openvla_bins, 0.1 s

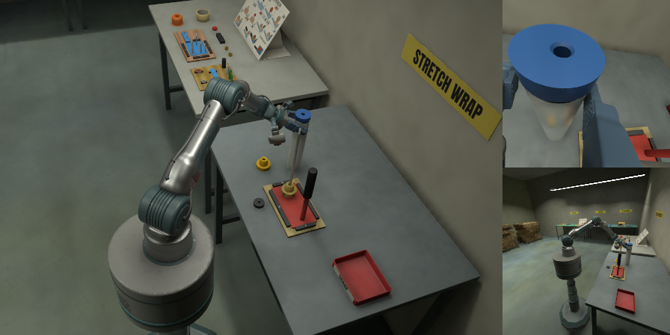R 223 -157 1955, 80 36 48, 9 72 -69, 82. Base. Camera 1551, 6 -69 -72

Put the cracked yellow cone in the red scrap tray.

128 128 128 128 128 128 241 128 128 128
